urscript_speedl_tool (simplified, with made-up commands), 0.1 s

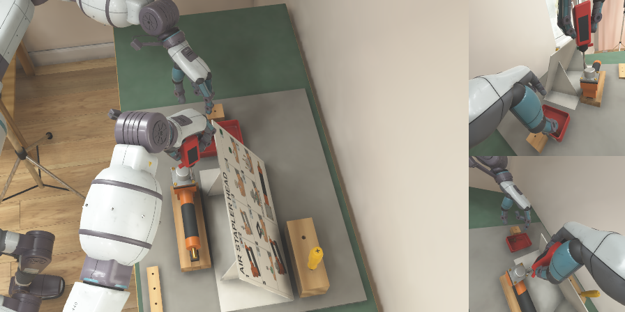R -88 1149 681, 4 100 -2, 70 -2 72, 34, tips 30 29 153, 29 85 155, 5 82 153. L -85 1275 903, 5 94 -35, -81 24 53, 48, tips 22 -11 153, 22 -104 155, 9 -54 93. Base. Camera 1465, 2 87 50, 100 -2 0

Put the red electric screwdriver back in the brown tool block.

right: speedl(in_tool([0.003, -0.001, -0.004, -0.02, 0.03, -0.47]), a=5)
right: rq_move(214)
right: set_thumb([-0.012, -0.003, -0.001])
right: set_index([0.000, 0.000, 0.000])
right: set_middle([0.003, 0.009, 0.005])
left: speedl(in_tool([0.000, 0.000, 0.000, 0.00, 0.00, 0.00]), a=5)
left: rq_move(154)
left: set_thumb([0.000, 0.000, 0.000])
left: set_index([0.000, 0.000, 0.000])
left: set_middle([0.000, 0.000, 0.000])
set_base([0.000, 0.000, 0.00])
